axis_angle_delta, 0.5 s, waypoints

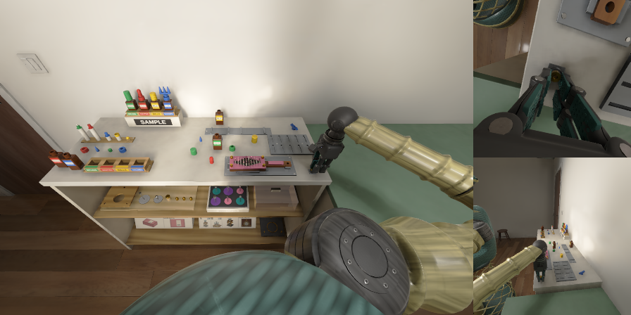R 256 -639 32, 1 0 -100, 75 -66 1, 15. Base. Head -42 45. Camera 111 -55 592, 52 -47 -71, -67 -75 0

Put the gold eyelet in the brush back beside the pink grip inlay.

position: 0.1 0.1 0.9; rotation: -0.84 -0.46 -0.28 0.1; gripper: 0.6
base: 0.0 0.0 0.0
